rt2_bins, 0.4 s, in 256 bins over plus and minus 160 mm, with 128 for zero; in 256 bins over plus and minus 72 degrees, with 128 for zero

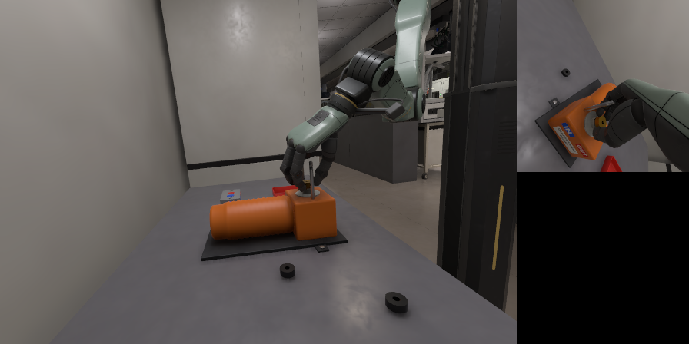R 427 433 127, 18 -29 -94, 85 53 0, 23, tips 20 35 148, 31 77 149, 9 77 149, -13 50 69. Camera 391 964 260, 27 -94 -19, -96 -26 -10

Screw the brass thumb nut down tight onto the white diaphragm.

0 127 127 129 127 128 167 240 129 136 126 127 125 127 127 124 127 128 127 134
